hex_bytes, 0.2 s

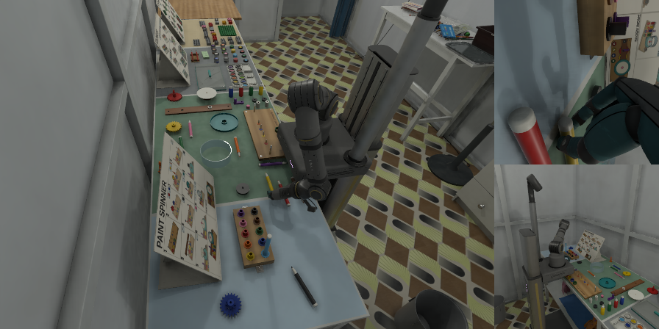R 148 846 613, -15 77 63, -97 0 -23, 2, tips 13 29 104, 14 50 105, 5 36 61. Base. Camera 858, 4 74 67, 100 -5 0

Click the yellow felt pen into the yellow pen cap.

77F8147357F083A7D3FFF8008008008008008008018027E0800800800
